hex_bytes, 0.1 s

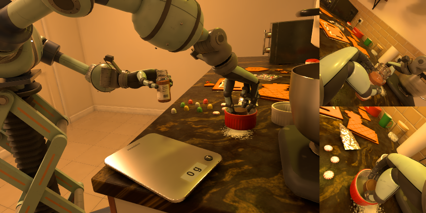R 211 228 584, 0 100 0, 95 0 31, 30, tips 16 23 124, 24 67 125, 5 70 125, -10 44 56. L -5 158 677, 58 20 -79, -81 7 -58, 35, tips 15 -19 124, 21 -70 125, 3 -69 125, -12 -65 121. Camera 281, -3 33 94, 100 9 0

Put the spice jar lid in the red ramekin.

7FF7FE7F8800800800D3180677E82180C84080D80085381A800800800800800800800800800CA0800800800800800800800800800800800800
